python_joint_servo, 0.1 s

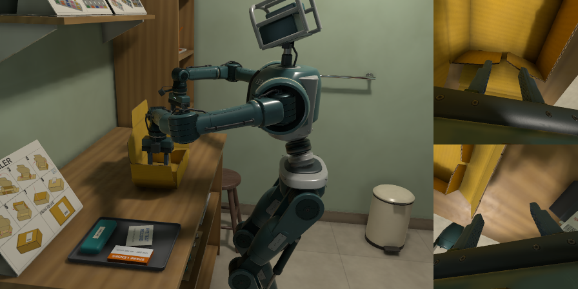R joints 89 52 -88 99 88 -89 2, 482 -254 167, 5 1 -100, 71 -71 3, 80. L joints 82 30 -94 92 82 -82 -25, 480 108 80, 2 0 -100, -100 -3 -2, 46. Torso joints 393. Base. Camera 111 1383 649, 11 -94 -34, -99 -12 2
right.servo_j([1.555, 0.916, -1.532, 1.736, 1.540, -1.556, 0.033])
right.gripper.move(0.080)
left.servo_j([1.435, 0.518, -1.640, 1.611, 1.432, -1.429, -0.435])
left.gripper.move(0.046)
torso.move(0.393)
base.move(0.000, 0.000, 0.000)

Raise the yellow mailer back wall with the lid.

right.servo_j([1.542, 0.917, -1.535, 1.723, 1.532, -1.543, 0.018])
left.servo_j([1.420, 0.516, -1.652, 1.606, 1.410, -1.406, -0.433])
left.gripper.move(0.056)
